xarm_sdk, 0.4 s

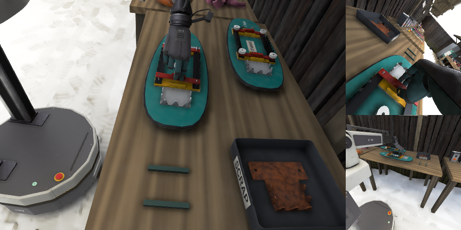R 712 -86 927, -3 -5 -100, 10 -99 5, 10, tips 15 35 122, 24 61 123, 6 60 123, -8 29 64, -16 31 56. Base. Camera 705 -640 1338, 1 68 -73, 99 10 10
arm.set_servo_cartesian([712.0, -85.5, 927.1, 177.1, 2.0, 5.4])
arm.set_gripper_position(91)
arm.move_thumb(15.2, 35.4, 121.6)
arm.move_index(23.6, 61.2, 122.6)
arm.move_middle(6.0, 59.6, 122.7)
arm.move_ring(-8.0, 28.8, 64.3)
arm.move_little(-16.4, 30.7, 55.8)
base.move(0.0, 0.0, 0.0)

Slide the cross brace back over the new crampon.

arm.set_servo_cartesian([712.1, -85.4, 916.9, 177.1, 2.0, 5.4])
arm.set_gripper_position(0)
arm.move_thumb(14.7, 44.4, 118.6)
arm.move_index(22.8, 58.2, 121.4)
arm.move_middle(6.3, 53.5, 119.8)
arm.move_ring(-8.2, 29.2, 62.4)
arm.move_little(-15.9, 30.6, 56.9)
base.move(0.1, 0.0, 0.0)
